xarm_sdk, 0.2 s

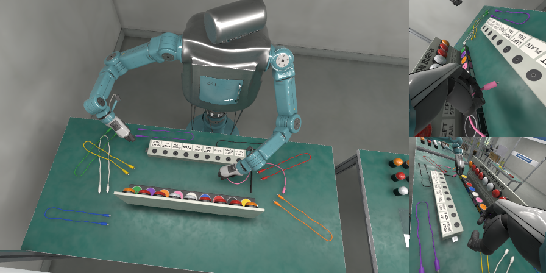R 373 -397 194, -17 20 -97, 76 65 0, 9, tips 17 30 106, 18 64 108, 6 44 74. L 501 78 89, 13 4 -99, -19 98 1, 0, tips 18 -41 106, 19 -50 107, 7 -45 62. Base. Camera 844 -34 1293, -42 -1 -91, -10 99 3
right.set_servo_cartesian([372.6, -397.0, 193.7, -180.0, -15.0, 130.2])
right.set_gripper_position(81)
right.move_thumb(17.4, 29.8, 106.1)
right.move_index(17.8, 64.4, 108.0)
right.move_middle(6.2, 43.6, 74.5)
left.set_servo_cartesian([501.2, 78.2, 89.1, 179.4, 8.0, -168.9])
left.set_gripper_position(0)
left.move_thumb(18.5, -40.7, 106.4)
left.move_index(19.4, -49.7, 107.2)
left.move_middle(6.6, -45.2, 62.1)
base.move(0.0, 0.0, 0.0)

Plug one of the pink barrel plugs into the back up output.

right.set_servo_cartesian([372.5, -396.9, 193.6, -180.0, -15.0, 130.2])
right.set_gripper_position(79)
right.move_thumb(17.3, 29.5, 106.0)
right.move_index(17.6, 64.2, 108.2)
right.move_middle(6.1, 42.9, 74.0)
left.set_servo_cartesian([503.0, 20.5, 89.6, 179.8, 16.0, -180.4])
left.move_thumb(19.5, -55.7, 97.4)
left.move_index(22.4, -36.7, 98.2)
left.move_middle(6.6, -45.2, 62.2)
